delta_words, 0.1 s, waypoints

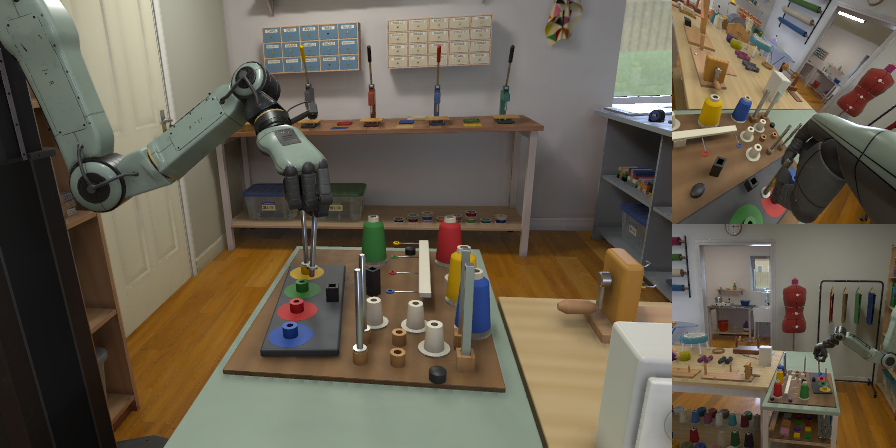R -48 248 790, 10 99 -4, 45 -9 -89, 0, tips 23 43 128, 25 68 130, 8 53 80, -13 50 71. Camera 1282, -1 31 95, 100 4 0

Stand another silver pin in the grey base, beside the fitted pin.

R left 13 down 1 away 10 tipnear 1 ccw 13 tipleft 1t501505498i501495497m500500496r499502496
